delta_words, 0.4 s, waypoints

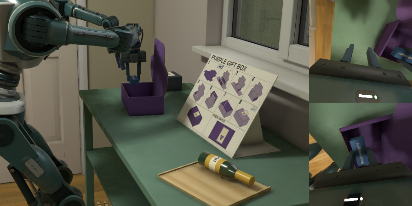R -86 462 1949, 2 100 -1, 98 -2 19, 35. L -149 442 2099, 23 97 9, 35 0 -94, 40. Base. Camera 581, 0 28 96, 100 -2 0

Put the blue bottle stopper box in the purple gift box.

R left 2 down 67 near 1 tipaway 0 close 2 L right 0
